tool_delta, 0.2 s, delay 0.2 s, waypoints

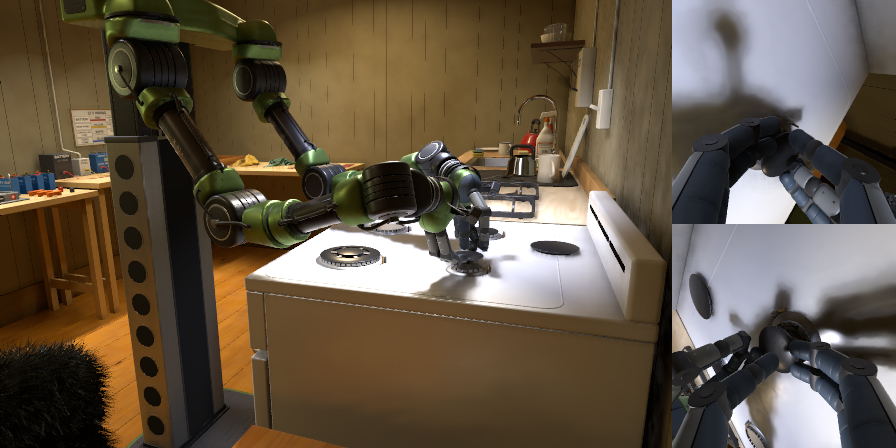R 218 245 844, 45 78 43, -57 63 -53, 9, tips 0 -13 145, 12 13 147, -12 13 147. L 266 244 886, 15 78 -61, 17 -62 -76, 9, tips 0 13 145, 12 -12 146, -12 -14 147. Base. Camera 1205, -1 22 97, 100 3 0

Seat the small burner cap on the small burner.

R500506511501500500491t500500500i500493498m500494498 L495495511500499499491t500499500i500500500m500512497 B500500500
